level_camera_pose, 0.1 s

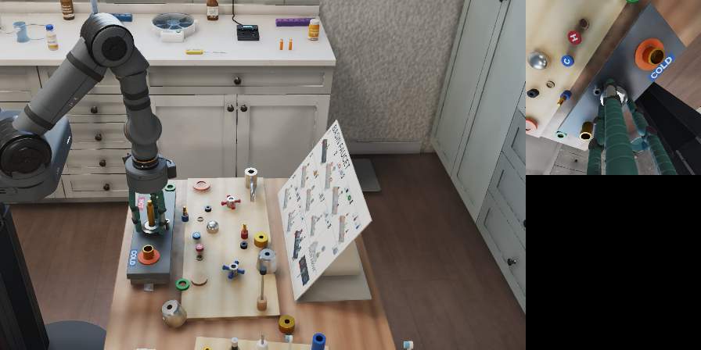R -255 1023 1130, -1 100 0, -10 0 -100, 54. Base. Camera 1093, 2 60 80, 100 -4 0
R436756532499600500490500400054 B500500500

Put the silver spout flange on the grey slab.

R436757532500600500490500400046
